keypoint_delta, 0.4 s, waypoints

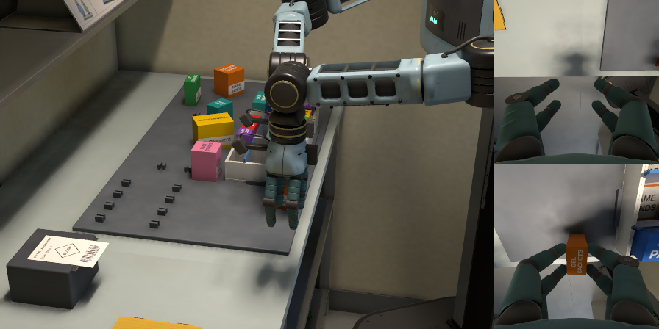R 76 733 1418, 0 100 0, 27 0 96, 26, tips 19 -21 131, 19 22 131, -19 21 132, -19 -21 131. L 67 676 1184, 0 100 0, 22 0 98, 49, tips 19 33 131, 19 -32 131, -19 -32 131, -19 32 131. Base. Camera 810, 0 45 89, 100 0 0

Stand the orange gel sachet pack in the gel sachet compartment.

R501471507501501514493501485t500504499i500493498m500493497r500506498 L500500501499500494500500503t500500500i500501500m500500500r500499500 B500499500
